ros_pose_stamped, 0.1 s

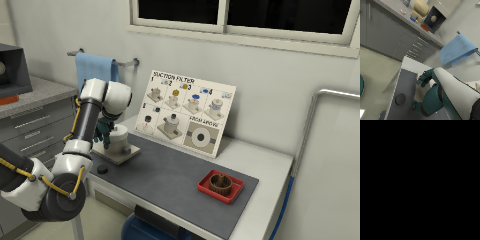R 462 -249 120, 0 2 -100, 62 79 1, 43, tips 15 18 124, 24 76 125, 6 76 125, -10 41 64, -21 39 59. Base. Camera -234 -650 568, 89 17 -42, 20 -98 4
pose: {position: {x: 0.4620, y: -0.2485, z: 0.1199}, orientation: {x: -0.328, y: -0.945, z: -0.007, w: 0.005}}
gripper: {position: 0.0432}
thumb: {thumb_x: 0.0150, thumb_y: 0.0176, thumb_z: 0.1239}
index: {index_x: 0.0240, index_y: 0.0758, index_z: 0.1251}
middle: {middle_x: 0.0058, middle_y: 0.0760, middle_z: 0.1249}
ring: {ring_x: -0.0097, ring_y: 0.0410, ring_z: 0.0643}
little: {little_x: -0.0214, little_y: 0.0387, little_z: 0.0591}
base: {forward: 0.0000, left: 0.0000, turn_left: 0.000}

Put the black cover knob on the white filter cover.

pose: {position: {x: 0.4458, y: -0.2494, z: 0.0749}, orientation: {x: -0.329, y: -0.944, z: -0.002, w: 0.000}}
thumb: {thumb_x: 0.0146, thumb_y: 0.0169, thumb_z: 0.1239}
index: {index_x: 0.0240, index_y: 0.0767, index_z: 0.1252}
middle: {middle_x: 0.0058, middle_y: 0.0768, middle_z: 0.1249}
ring: {ring_x: -0.0097, ring_y: 0.0410, ring_z: 0.0650}
little: {little_x: -0.0212, little_y: 0.0388, little_z: 0.0593}
